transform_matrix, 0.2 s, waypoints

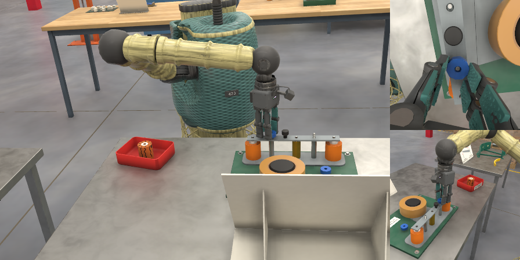R 715 -26 101, 0 0 -100, 68 -73 0, 31. Camera 1928 -448 754, -89 14 -44, 20 97 -10
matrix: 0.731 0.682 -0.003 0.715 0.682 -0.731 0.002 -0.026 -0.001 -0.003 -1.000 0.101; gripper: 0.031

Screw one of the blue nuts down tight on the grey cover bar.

matrix: 0.793 0.609 -0.005 0.713 0.609 -0.793 -0.006 -0.027 -0.008 0.002 -1.000 0.101; gripper: 0.019
